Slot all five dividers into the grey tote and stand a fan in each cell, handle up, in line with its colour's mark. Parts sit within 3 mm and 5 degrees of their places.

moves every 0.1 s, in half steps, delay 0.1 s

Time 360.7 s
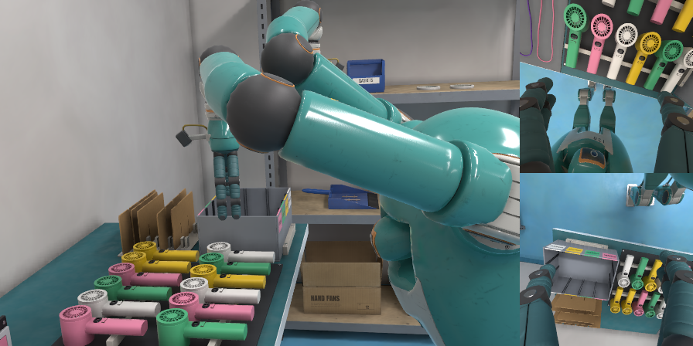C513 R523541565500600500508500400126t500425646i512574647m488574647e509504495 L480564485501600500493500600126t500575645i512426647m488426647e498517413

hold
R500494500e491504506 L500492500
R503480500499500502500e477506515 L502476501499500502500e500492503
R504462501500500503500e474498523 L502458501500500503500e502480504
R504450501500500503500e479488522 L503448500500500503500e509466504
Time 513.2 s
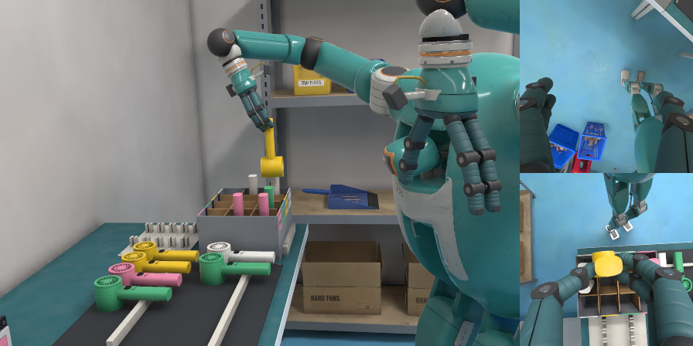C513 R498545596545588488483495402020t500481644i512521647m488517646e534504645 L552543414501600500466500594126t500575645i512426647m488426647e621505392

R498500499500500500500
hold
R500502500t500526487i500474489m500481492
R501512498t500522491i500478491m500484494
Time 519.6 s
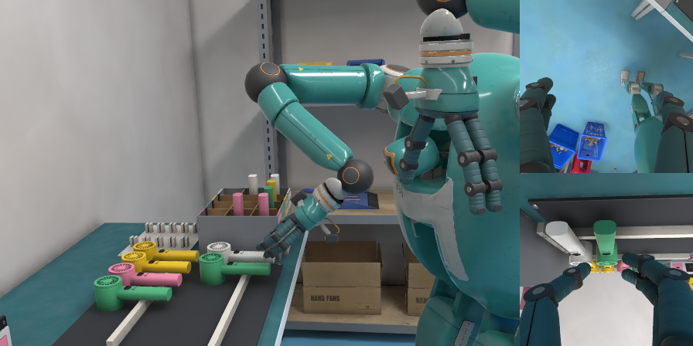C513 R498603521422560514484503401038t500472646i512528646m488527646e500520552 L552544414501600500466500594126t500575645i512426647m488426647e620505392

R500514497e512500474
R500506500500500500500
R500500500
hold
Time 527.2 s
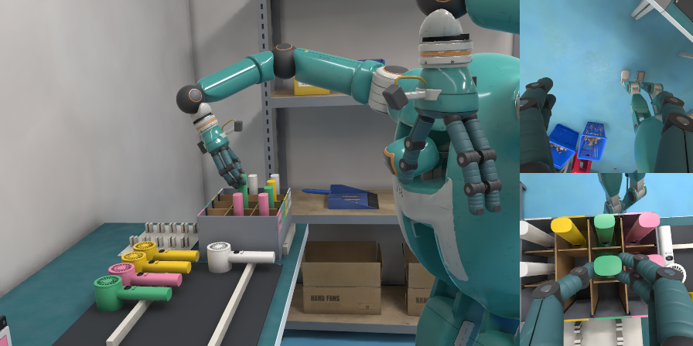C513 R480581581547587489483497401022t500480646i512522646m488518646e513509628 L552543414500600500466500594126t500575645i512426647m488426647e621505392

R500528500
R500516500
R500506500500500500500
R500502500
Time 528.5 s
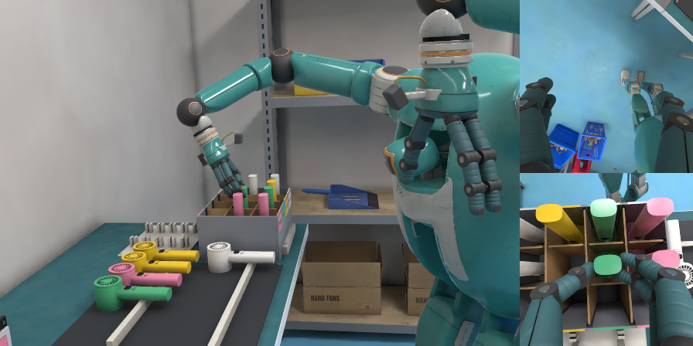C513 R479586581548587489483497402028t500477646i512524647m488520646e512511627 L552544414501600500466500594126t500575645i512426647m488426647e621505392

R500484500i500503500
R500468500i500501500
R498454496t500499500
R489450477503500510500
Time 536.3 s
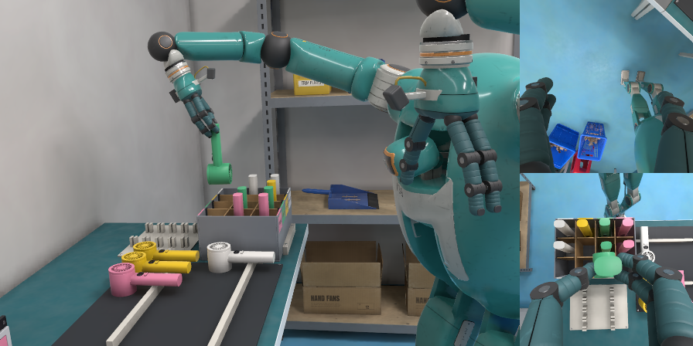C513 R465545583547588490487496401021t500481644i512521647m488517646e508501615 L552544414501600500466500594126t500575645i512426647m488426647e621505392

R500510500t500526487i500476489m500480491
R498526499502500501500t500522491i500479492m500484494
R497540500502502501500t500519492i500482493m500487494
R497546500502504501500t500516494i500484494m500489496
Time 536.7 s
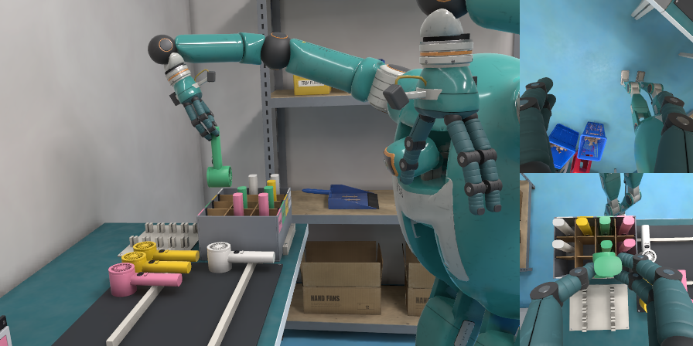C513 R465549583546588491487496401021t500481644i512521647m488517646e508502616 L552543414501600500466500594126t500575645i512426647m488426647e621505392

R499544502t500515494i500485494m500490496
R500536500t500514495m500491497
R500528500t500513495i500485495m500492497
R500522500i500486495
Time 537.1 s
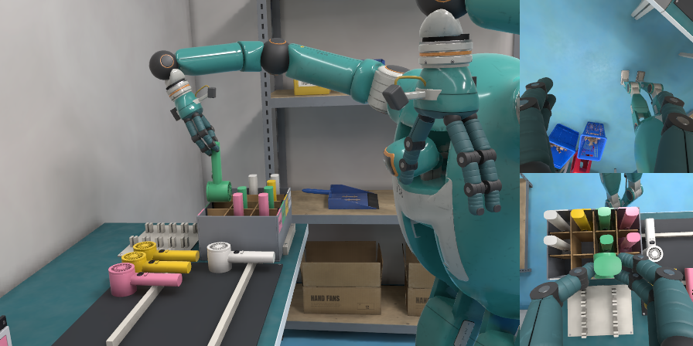C513 R464558583546588490485497401021t500480645i512521646m488517646e507505617 L552543414501600500466500594126t500575645i512426647m488426647e621505392

R500512500t500512496m500493498
hold
Ri500487496
hold
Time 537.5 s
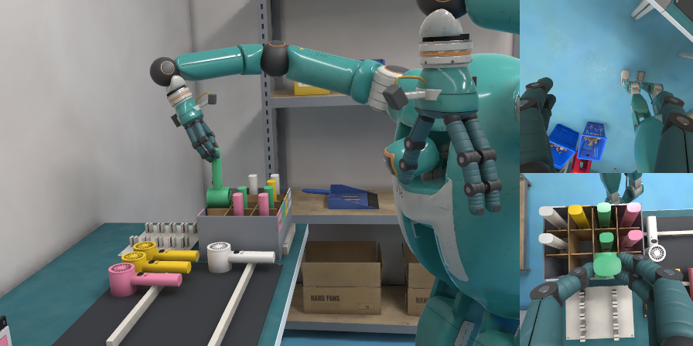C513 R464561583546588490485497401022t500480645i512521646m488517646e507506618 L552543414501600500466500594126t500575645i512426647m488426647e621505392

R500502500t500512496m500494498
R502512501497502500500
R502520501496502499500
R499524502e498504499
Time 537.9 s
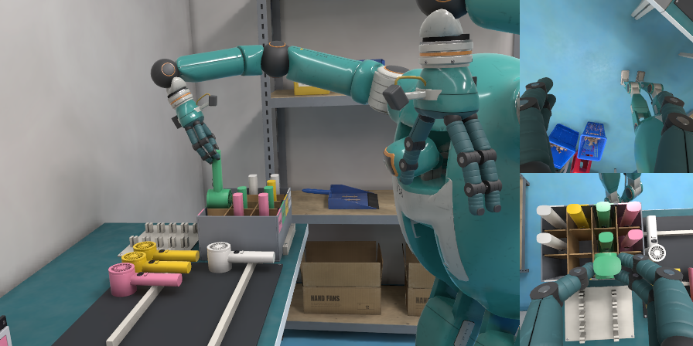C513 R464563584546588488484495401022t500480645i512521646m488517646e507507619 L552544414501600500466500594126t500575645i512426647m488426647e621505392

R498526499
R498536499
R499552502501500498500
R499558502500500497500
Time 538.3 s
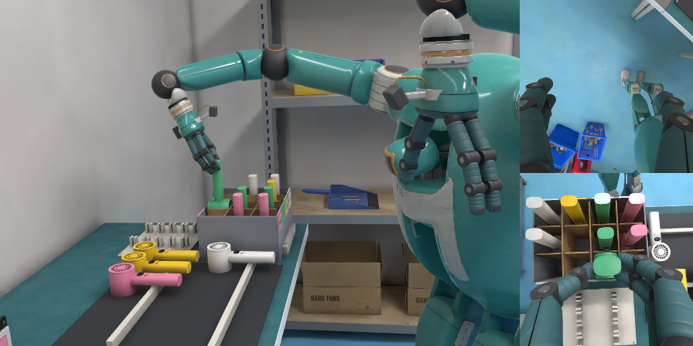C513 R464572583547588488484495401022t500480645i512521646m488517646e506510618 L552544414501600500466500594126t500575645i512426647m488426647e621505392

R497558500
R498550499
R500540500
R500528500
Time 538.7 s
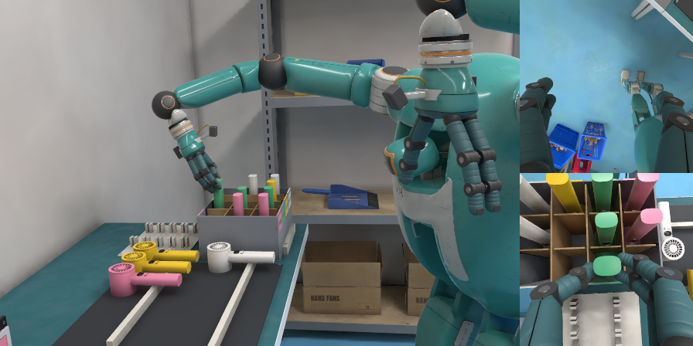C513 R464583583548587488484495401022t500480645i512521646m488517646e505515617 L552543414501600500466500594126t500575645i512426647m488426647e621505392

R500516500
R498508499
hold
R500498500
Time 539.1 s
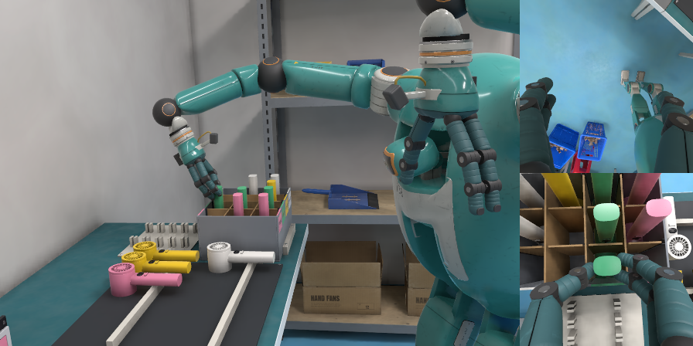C513 R464586583547587488484495401022t500480645i512521646m488517646e504517617 L552543414501600500466500594126t500575645i512426647m488426647e621505392

hold
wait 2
R500502500t500506498i500493498m500497499
R500504500t500499500i500499500m500499500e496496495
Rt500498500i500502500m500502500
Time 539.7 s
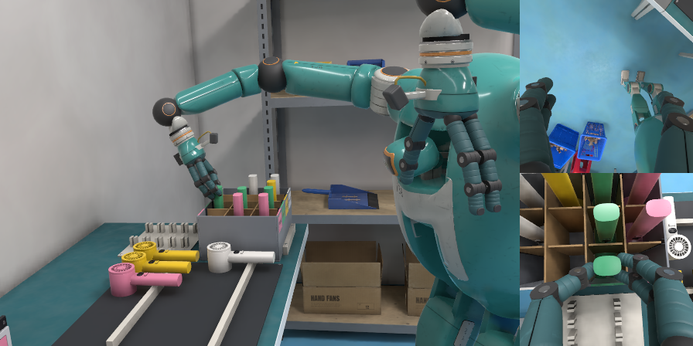C513 R464586583547587488484495401023t500479645i512521647m488517646e504516617 L552544414501600500466500594126t500575645i512426647m488426647e621505392

Rt500498500i500503500m500503500
Rt500497500i500504500m500505500
Rt500495500i500506500m500508500
R500492500i500504500m500507500
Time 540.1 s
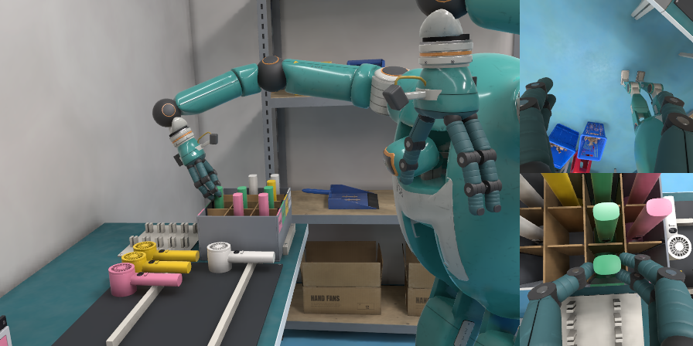C513 R464586583547587488484495401029t500476645i512524647m488520646e504516617 L552544414501600500466500594126t500575645i512426647m488426647e621505392

R500482500i500502500
R500468500m500503500
R502454497
R509444484503500510500
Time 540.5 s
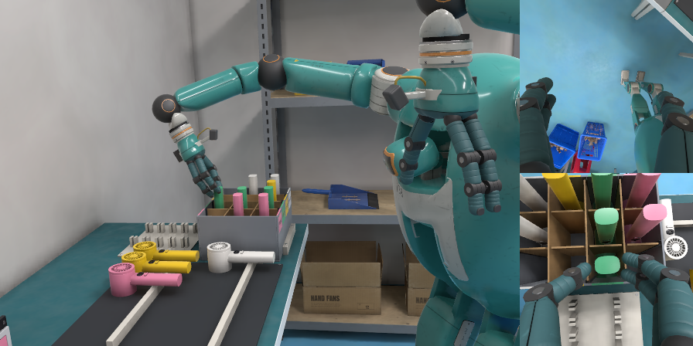C513 R464580583547587488484495401037t500472645i512527647m488526646e505513617 L552544414501600500466500594126t500575645i512426647m488426647e621505392

R517444470506500519500
R523460455505500528500
R526482447507500532500e530462527
R527492445507500532500
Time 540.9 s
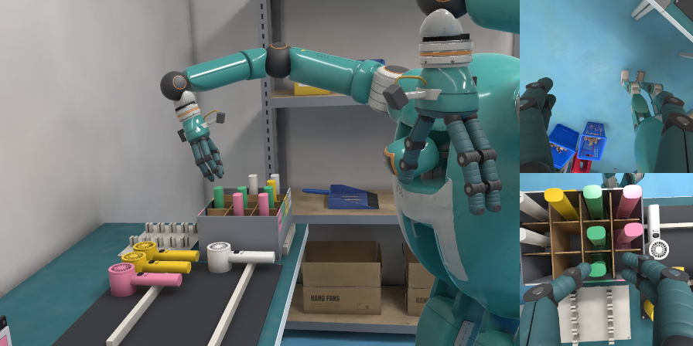C513 R467571576532594491485496401038t500472645i512527647m488527646e511504624 L552543414501600500466500594126t500575645i512426647m488426647e621505392

R527494445505500534500
R529494447507500535500
R530492445507500535500
R530492445505500534500
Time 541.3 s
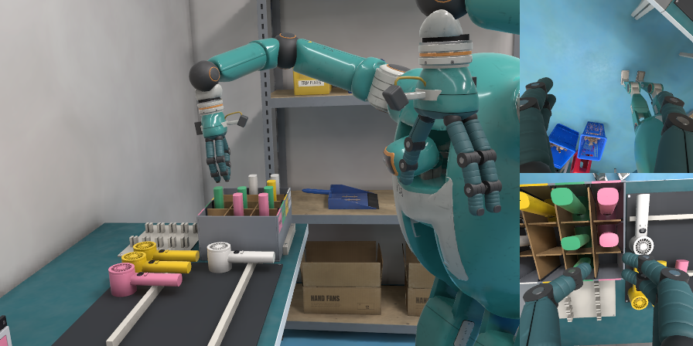C513 R473569564506600497485498401038t500472645i512527647m488527646e515500626 L552544414501600500466500594126t500575645i512426647m488426647e621505392

R527494445505500534500
R527496445507500535500e492480477
R530500448508502533500e487476466
R531510451508502533500e480482456
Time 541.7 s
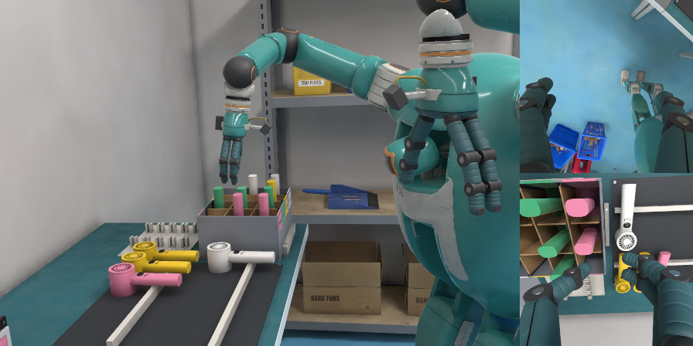C513 R479568553480598502486499401038t500472645i512527647m488527646e513496621 L552544414501600500466500594126t500575645i512426647m488426647e621505392

R532520456507500535500e476488451
R532534462507500535500
R535542466507500535500
R537556470508500533500
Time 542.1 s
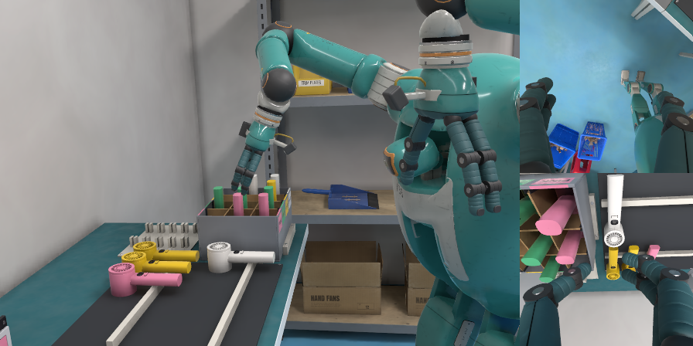C513 R486574544455589508486501401038t500472645i512527647m488527646e506495607 L552543414501600500466500594126t500575645i512426647m488426647e621505392

R536570474507500535500
R538580478505502534500
R538584481505502534500e465582367
R536582484507500532500e480592370
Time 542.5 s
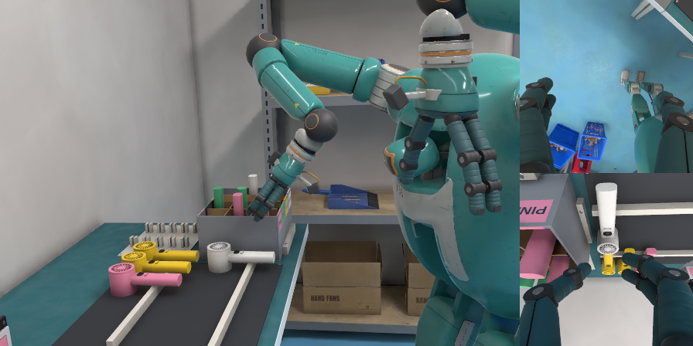C513 R494590538434574512484503401038t500472645i512527647m488527646e497509580 L552544414501600500466500594126t500575645i512426647m488426647e621505392

R532574486505500528500e496586379
R524554490503500520500e507560409
R515530493503500512500e510532441
R507512497501500506500e507512473
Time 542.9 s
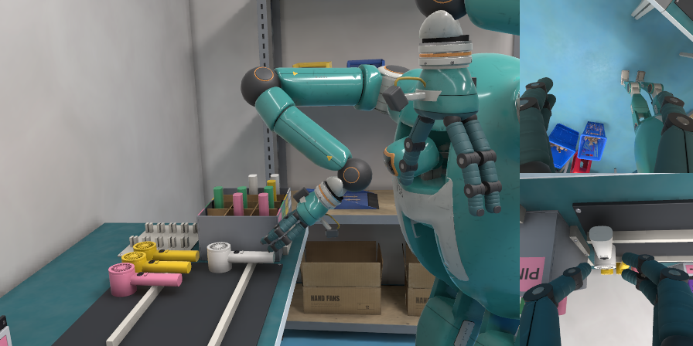C513 R500603536421560514484503401038t500472645i512527647m488527646e497522560 L552544414501600500466500594126t500575645i512426647m488426647e621505392

hold
hold
hold
R495508504t500498500i500501500m500502500
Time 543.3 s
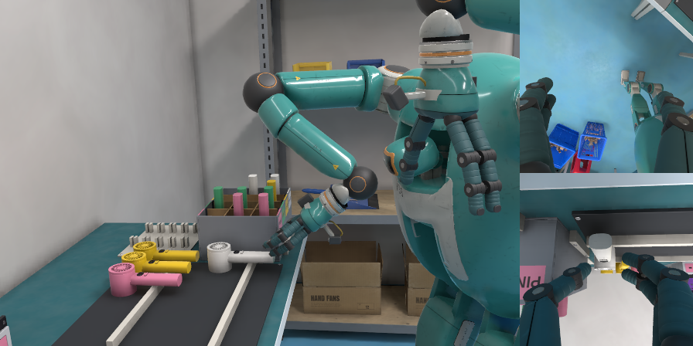C513 R500604536420559515484503401038t500472645i512527647m488527646e498523559 L552544414501600500466500594126t500575645i512426647m488426647e621505392

R491516509
R489524509
R487530508500498500500
R490528507
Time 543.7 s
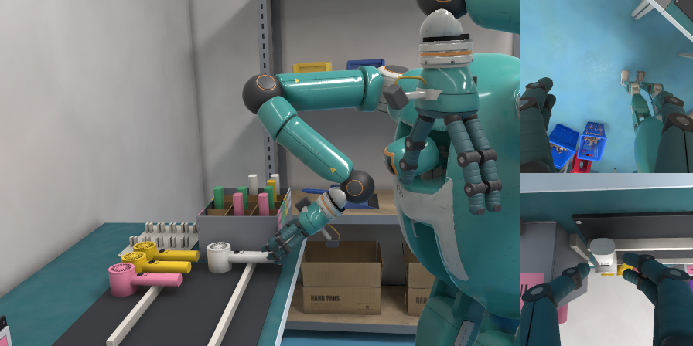C513 R498608537420559514484503401041t500470645i512528647m488529646e497526561 L552544414501600500466500594126t500575645i512426647m488426647e621505392

R493522503
R497512500
hold
hold
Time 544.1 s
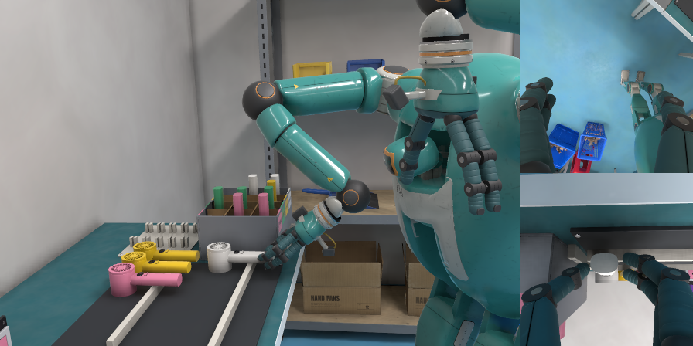C513 R497612538420559514485503401041t500470645i512528647m488529646e497528561 L552544414501600500466500594126t500575645i512426647m488426647e621505392

R500500500t500504500i500495500m500496500
R500502500t500512500i500487500m500488500
hold
Rt500511500i500493500m500488500
Rt500499500i500499499m500495500
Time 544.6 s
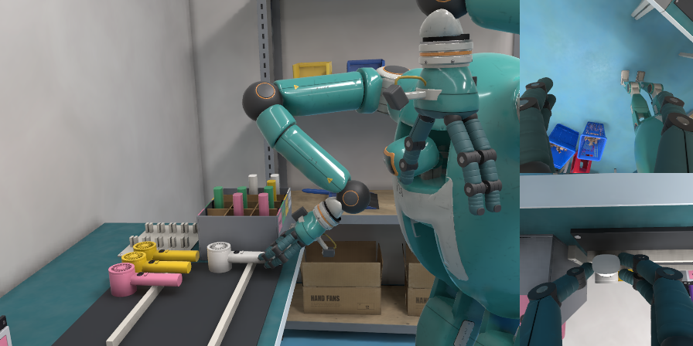C513 R497613538420559514485503401025t500478646i512521648m488520647e497528561 L552543414501600500466500594126t500575645i512426647m488426647e621505392

R500498500t500508497i500492497m500496498
R500488500t500520491i500482493m500487494
R500472500501500498500t500532485i500475490m500480491
R500446500499500492500t500533483i500472488m500478491e498438523
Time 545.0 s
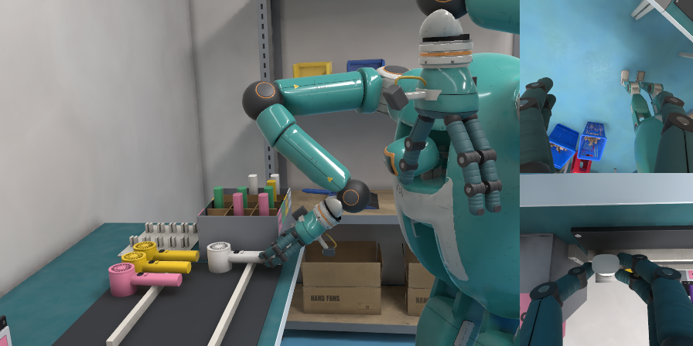C513 R497611538420559514485503401022t500479645i512520647m488517646e497526562 L552544414501600500466500594126t500575645i512426647m488426647e621505392

R498424499496500482500m500479491
R497406500495500472500i500471487
R497398500495500466500t500530484
R497396500493500468500
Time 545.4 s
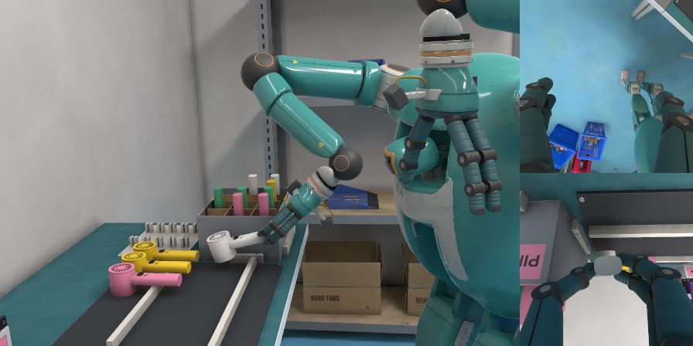C513 R497593538431571512486503401020t500481645i512521647m488517646e499503579 L552543414501600500466500594126t500575645i512426647m488426647e621505392

R496396505493500468500
R492398514495500466500
R488400523495500466500e557448613
R486404537493500468500e558468608
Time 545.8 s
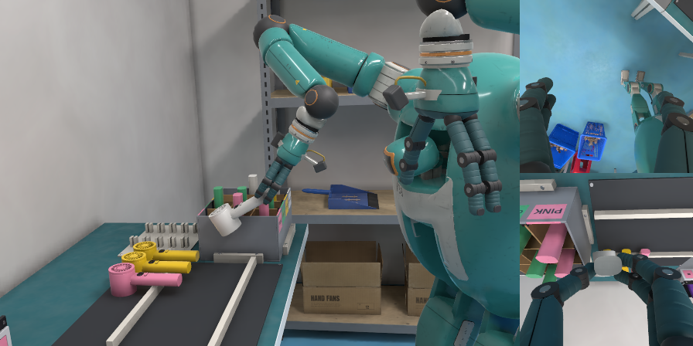C513 R496570540451587508486502401020t500481645i512521647m488517646e510487604 L552544414501600500466500594126t500575645i512426647m488426647e621505392

R483410547492500470500e558490601
R480412552494500471500
R479420556497498470500
R477420560497498470500
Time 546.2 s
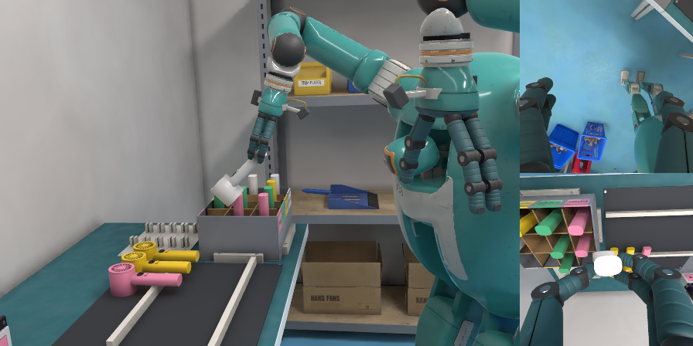C513 R493553548470595503487499401020t500481645i512521647m488517646e519486621 L552543414500600500466500594126t500575645i512426647m488426647e621505392

R476426567495500469500
R473440579495500469500
R468458588495498469500
R465478593495498469500
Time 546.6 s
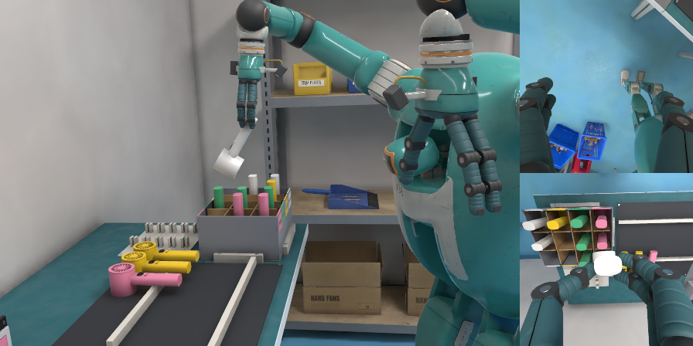C513 R487535566496600498488498401020t500481645i512521647m488517646e526490633 L552544414501600500466500594126t500575645i512426647m488426647e621505392

R464492597497500470500
R466500599497500470500e501512508
R464500597497500470500e496508499
R464500597495500472500e483508490
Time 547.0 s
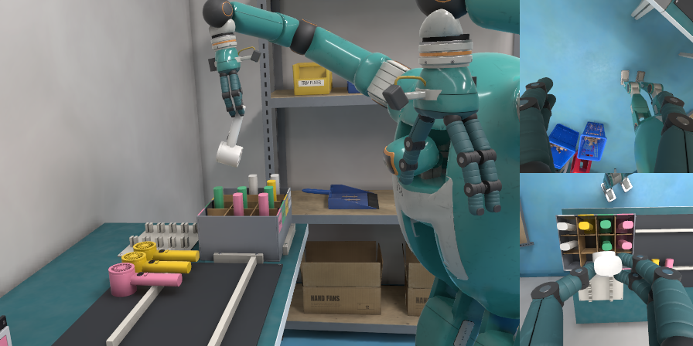C513 R480533587520598494487497401020t500481645i512521647m488517646e526493635 L552544414501600500466500594126t500575645i512426647m488426647e621505392

R467502594497498473500e480500480
R472504576496498478500e482482470
R479506556497500483500e481470462
R482504549501500486500e482466453
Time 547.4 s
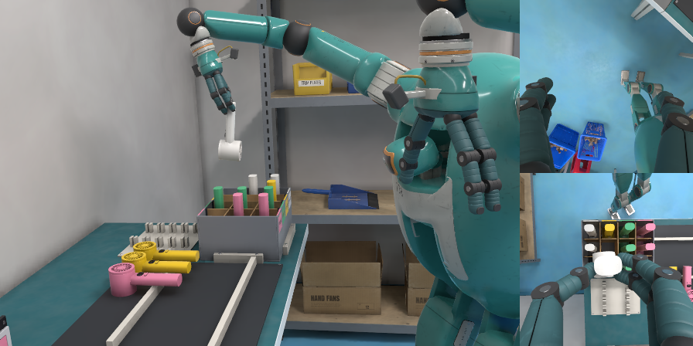C513 R473534606539592490487495401020t500481645i512521647m488517646e522491629 L552543414501600500466500594126t500575645i512426647m488426647e621505392

R484508546499498487500e475474450
R488534538499498492500e476506478
R491560526502500494500e482532504
R497556515e491530513
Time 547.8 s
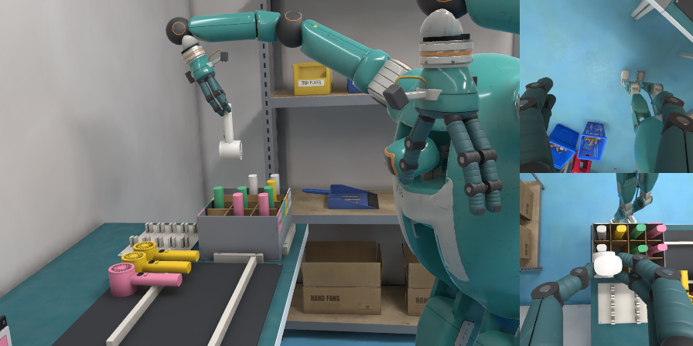C513 R470539614546588490487495401020t500481645i512521647m488517646e517491624 L552544414500600500466500594126t500575645i512426647m488426647e621505392

R499534504e498520513
hold
R501502498i500470487m500478490
hold
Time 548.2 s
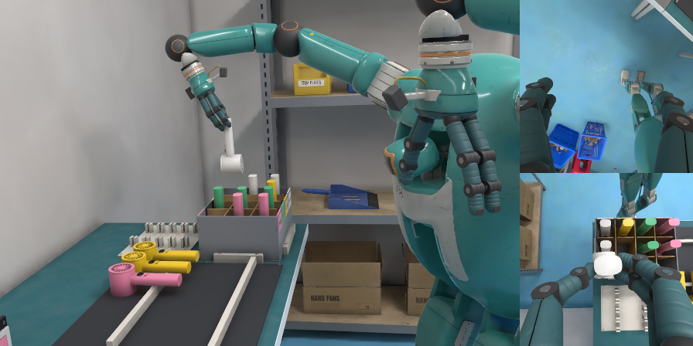C513 R470546615547588490487496401020t500481645i512521647m488517646e517494625 L552544414501600500466500594126t500575645i512426647m488426647e621505392

hold
R499512502500502500500t500527487i500473489m500480491
R497526500t500523490i500477491m500483493e499516512
R496538502502504501500t500519492i500479492m500486494
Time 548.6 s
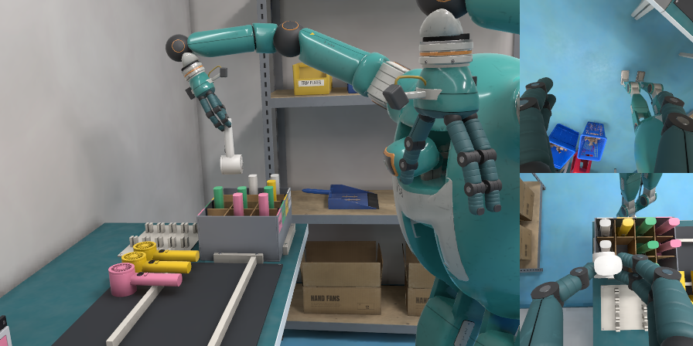C513 R470548615547588490486496401020t500481645i512521647m488517646e517496626 L552543414501600500466500594126t500575645i512426647m488426647e621505392

R495544504500504503500t500517493i500481493m500488495
R497540500500504503500t500516494i500483494m500489496
R498534499t500515495m500490496
R500528500t500514495m500491496
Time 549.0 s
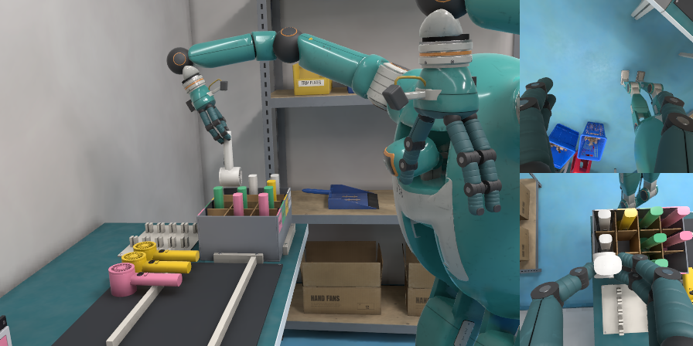C513 R469557616545588489484496401021t500480645i512521647m488517646e517499628 L552543414501600500466500594126t500575645i512426647m488426647e621505392

R500520500t500513495m500492497
R500510500i500484494
Rm500493497
R500500500i500485495
